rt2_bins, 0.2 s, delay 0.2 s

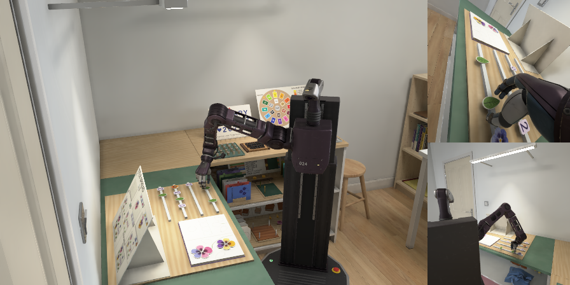R 133 -511 842, 2 5 -100, 98 -20 1, 37, tips 13 14 104, 20 64 105, 5 64 105, -8 34 56, -18 33 50. Base. Camera 1830 17 1819, -89 -25 -39, -26 97 -3

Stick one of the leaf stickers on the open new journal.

0 130 127 122 128 127 127 136 128 128 128 128 128 128 128 128 128 128 128 128 128 128 128 128 128 128
